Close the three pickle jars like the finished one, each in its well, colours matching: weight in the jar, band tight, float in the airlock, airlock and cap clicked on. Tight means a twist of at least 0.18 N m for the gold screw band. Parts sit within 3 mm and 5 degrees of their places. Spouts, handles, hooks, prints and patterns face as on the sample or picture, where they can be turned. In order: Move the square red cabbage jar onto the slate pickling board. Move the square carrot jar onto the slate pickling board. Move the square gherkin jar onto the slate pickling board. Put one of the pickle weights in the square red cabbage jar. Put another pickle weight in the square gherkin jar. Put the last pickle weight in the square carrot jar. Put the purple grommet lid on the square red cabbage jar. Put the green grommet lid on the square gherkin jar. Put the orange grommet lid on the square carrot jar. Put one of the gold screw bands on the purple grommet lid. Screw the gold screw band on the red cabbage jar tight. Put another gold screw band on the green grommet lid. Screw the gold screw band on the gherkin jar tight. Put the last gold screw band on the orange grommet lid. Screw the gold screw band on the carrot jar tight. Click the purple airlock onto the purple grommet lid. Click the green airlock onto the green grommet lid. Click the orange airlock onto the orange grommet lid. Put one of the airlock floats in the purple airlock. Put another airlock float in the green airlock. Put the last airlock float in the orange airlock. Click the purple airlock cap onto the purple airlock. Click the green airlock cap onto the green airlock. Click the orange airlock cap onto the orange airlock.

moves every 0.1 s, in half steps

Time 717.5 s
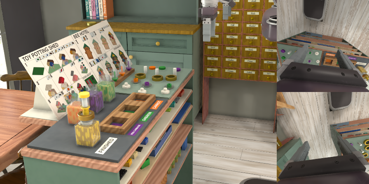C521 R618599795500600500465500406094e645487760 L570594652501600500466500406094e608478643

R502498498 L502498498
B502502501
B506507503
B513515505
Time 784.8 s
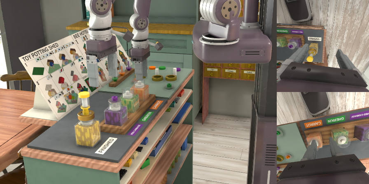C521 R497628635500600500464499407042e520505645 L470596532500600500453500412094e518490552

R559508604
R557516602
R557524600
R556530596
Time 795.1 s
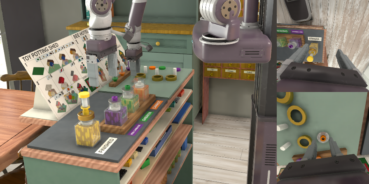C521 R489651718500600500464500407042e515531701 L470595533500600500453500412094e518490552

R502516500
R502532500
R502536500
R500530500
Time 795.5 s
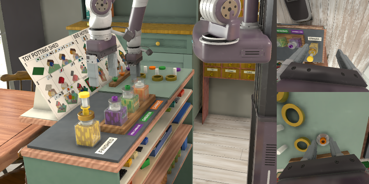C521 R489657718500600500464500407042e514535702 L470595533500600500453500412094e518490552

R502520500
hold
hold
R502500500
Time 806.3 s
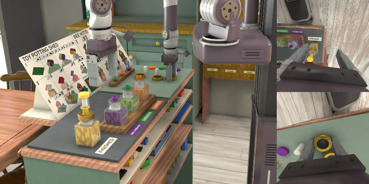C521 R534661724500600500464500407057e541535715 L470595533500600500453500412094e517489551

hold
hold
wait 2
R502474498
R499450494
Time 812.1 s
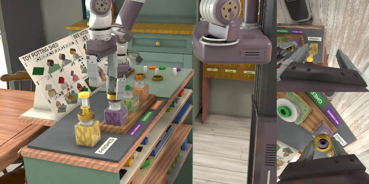C521 R471630590488599492556500417057e517522621 L470595532500600500453500412094e517489552

R502510502
R498506498
R496502497500500500500
R498504498502500498500
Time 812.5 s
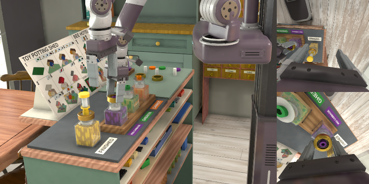C521 R471633590488599492556500417057e517525621 L470595532500600500453500412094e517489552

R498506500503500494500
R500510502510500487500
R504510503514500482500
R504506501510500487500
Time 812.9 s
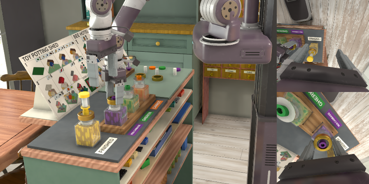C521 R471635590495600497556500417057e515530619 L470595532500600500453500412094e517489552

hold
hold
hold
R504504501500546500500
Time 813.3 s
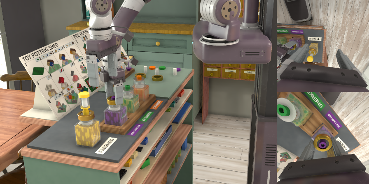C521 R471635590500600500556500417057e515532619 L470595533500600500453500412094e517489552

R504504501500594500500
R504504501500614500500
R504504501500616500500
R504504501500616500500
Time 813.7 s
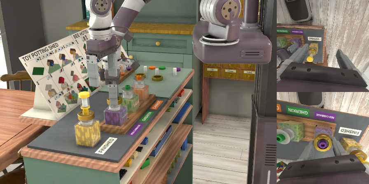C521 R471635590499600500487500401057e515532619 L470595532500600500453500412094e517489552

R504504501500618500500
R504504501500618500500
R504504501500618500500
R504504501500618500500
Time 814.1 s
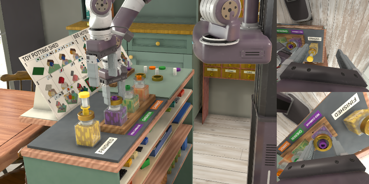C521 R471635590499600500417500444057e515532619 L470595532500600500453500412094e517489552

R504504501500616500500
R504504501500616500500
R504504501500618500500
R504502501500618500500
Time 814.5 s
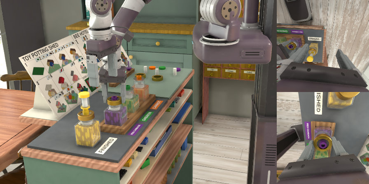C521 R471635590499600500401499513057e515532619 L470595532500600500453500412094e517489552

R504502501500610500511
R504502501500570500500
R504502501500528500500
hold
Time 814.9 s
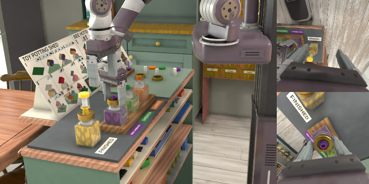C521 R471636590500600500427500569068e515533619 L470596532500600500453500412094e517489552

R502498502500492500500
R502498502500454500500
R502498502498412500500
R502498502498388500500
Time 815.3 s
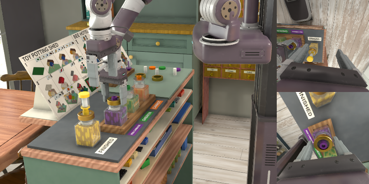C521 R471636590500600500409500542068e515533619 L470595532500600500453500412094e517489552

R502498504500384500500
R502498502500384500500
R502498502500384498500
R502498502500386498500
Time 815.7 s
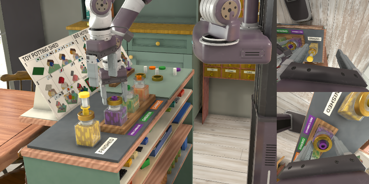C521 R471636590500600500408500461068e515533619 L470595532500600500453500412094e517489552

R502498502500386500500
R504498501498384500500
R504498503500384500500
R502498504500384500500
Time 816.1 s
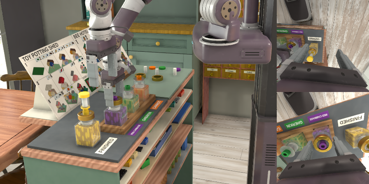C521 R471636590500600500457500410068e515533619 L470596532500600500453500412094e517489552

R502496502500384500500
R502496502500384500500
R502498502500384500500
R502498502500384498500
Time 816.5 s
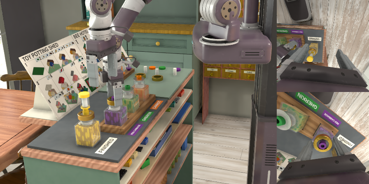C521 R471636590499600500548500412068e515533619 L470595532500600500453500412094e517489552

R502498502500384498500
R502498502500384500500
R502498502498382500500
R502498502498384500500
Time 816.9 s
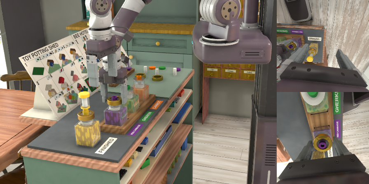C521 R471636590500600500594500466068e515533619 L470596532500600500453500412094e517489552

R502498502500384500500
R502498502500384500500
R504498501500384500500
R502498502500382500500
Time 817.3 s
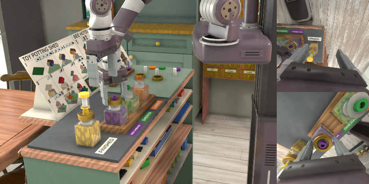C521 R471636590500600500583500556068e515533619 L470596532500600500453500412094e517489552

R502496502500384500500
R502496502498386500500
R502498502498392500500
R502498502500430500500
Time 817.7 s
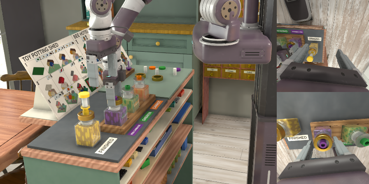C521 R471635590500600500525500597068e515533620 L470596532500600500453500412094e517489552

R502498502500472500500
hold
R502498502500502500476
R502498502500502500500
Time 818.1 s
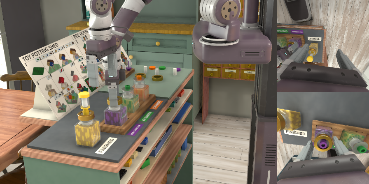C521 R471635590500600500503500600060e515533619 L470596532500600500453500412094e517489552

hold
hold
R502498502
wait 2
R502498502500546500500
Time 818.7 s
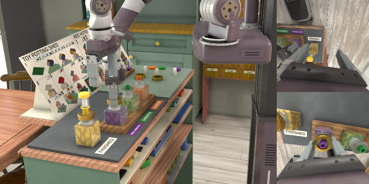C521 R471635590500600500506500600056e515533620 L470596532500600500453500412094e517489552

R502498502500592502500
R502498502500614502500e496496497 Le498504498
R502498502500614500500
R502498502500618500500
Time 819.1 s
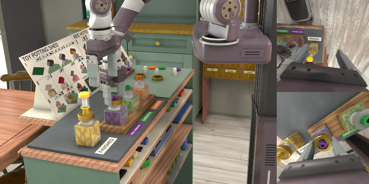C521 R471636590500600500577500564056e515532619 L470595532500600500453500412094e517489552

R502498502502618500500
R502498502502616500500
R502498502500616500500
R504500501500616500500
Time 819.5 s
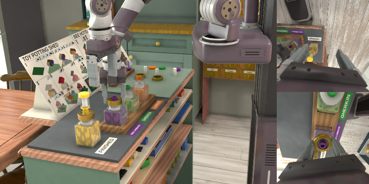C521 R471636590500600500599500486056e515532619 L470595532500600500453500412094e517489552

R504500501500616500500
R504500501500616500500
R502500502500614500500
R502498502500616500500
